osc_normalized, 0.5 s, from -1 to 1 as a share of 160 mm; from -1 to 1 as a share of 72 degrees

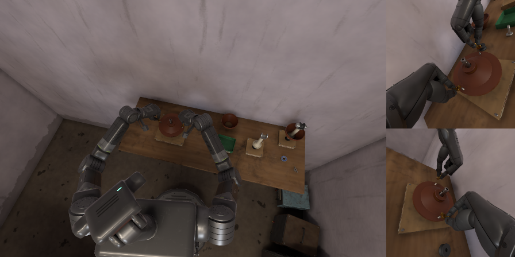R 527 -52 941, 10 8 -99, 65 75 13, 0, tips 15 40 124, 16 53 126, 6 45 62, -10 42 56, -22 42 51. L 553 105 941, 11 -8 -99, -68 72 -13, 0, tips 15 -38 125, 17 -50 125, 6 -45 63, -10 -43 56, -22 -42 51. Base. Camera 17 -142 1988, 42 3 -91, 6 -100 -1

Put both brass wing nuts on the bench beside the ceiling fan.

[-0.253, -0.334, -0.169, 0.001, -0.001, -0.199, 1.00, 0.000, 0.000, 0.000, 0.000, 0.000, 0.000, 0.000, 0.000, 0.000, 0.000, 0.000, 0.000, 0.000, 0.000, 0.000, -0.110, 0.387, -0.231, -0.001, 0.003, -0.095, 1.00, 0.000, 0.000, 0.000, 0.000, 0.000, 0.000, 0.000, 0.000, 0.000, 0.000, 0.000, 0.000, 0.000, 0.000, 0.000, 0.000, 0.000, 0.000]
